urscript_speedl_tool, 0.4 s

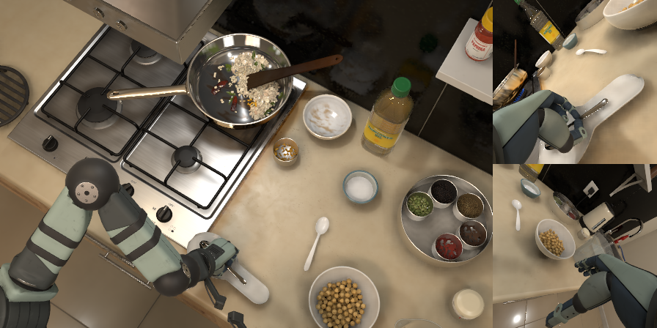R 69 1259 135, 0 100 0, 98 0 22, 81, tips 13 -10 103, 18 89 104, 3 90 105, -11 90 102. L -66 1373 334, 6 99 -9, -58 -4 -82, 0, tips 15 -31 90, 16 -45 92, 5 -37 57, -9 -35 50. Camera 1388, -2 92 39, 100 2 0

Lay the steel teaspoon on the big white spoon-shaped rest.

speedl(in_tool([0.000, 0.000, 0.000, 0.00, 0.00, 0.00]), a=5) # right
rq_move(0) # right
set_thumb([0.000, 0.000, 0.000]) # right
set_index([0.000, 0.000, 0.000]) # right
set_middle([0.000, 0.000, 0.000]) # right
set_ring([0.000, 0.000, 0.000]) # right
speedl(in_tool([0.001, 0.001, 0.001, 0.00, 0.00, 0.00]), a=5) # left
rq_move(241) # left
set_thumb([0.000, 0.014, 0.001]) # left
set_index([-0.001, -0.015, 0.000]) # left
set_middle([0.000, 0.000, 0.003]) # left
set_ring([0.000, 0.001, 0.002]) # left
